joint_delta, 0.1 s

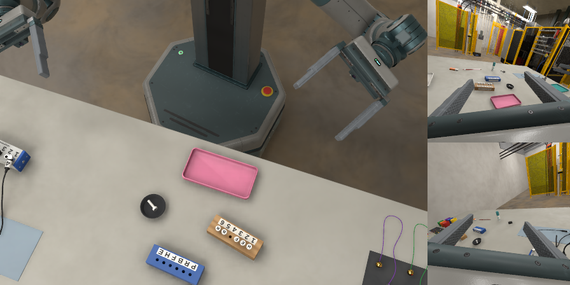R joints 28 27 -8 133 -125 61 24, 617 -118 229, 70 71 -7, 63 -67 -39, 128. L joints -26 30 75 141 -77 65 2, 364 471 216, 93 -35 -8, -29 -87 39, 128. Torso joints 634. Camera 885 521 1102, -36 -22 -91, -48 88 -2

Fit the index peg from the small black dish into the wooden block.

R501500499500500501500500 L502516467506467488548493
